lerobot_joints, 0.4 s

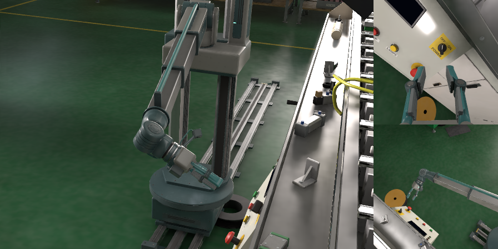R joints -8 81 277 256 62 -81 38, 1010 340 846, -4 87 -49, 66 39 64, 39. Torso joints 624. Camera 2285 618 1583, -88 -25 -40, -30 95 4
{"j1.pos": -8.3, "j2.pos": 80.9, "j3.pos": 276.9, "j4.pos": 255.7, "j5.pos": 61.6, "j6.pos": -80.7, "j7.pos": 37.6, "grip.pos": 41, "t1.pos": 623.6}

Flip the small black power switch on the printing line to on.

{"j1.pos": -10.5, "j2.pos": 78.8, "j3.pos": 283.6, "j4.pos": 262.7, "j5.pos": 67.9, "j6.pos": -76.4, "j7.pos": 38.8, "grip.pos": 41, "t1.pos": 623.7}
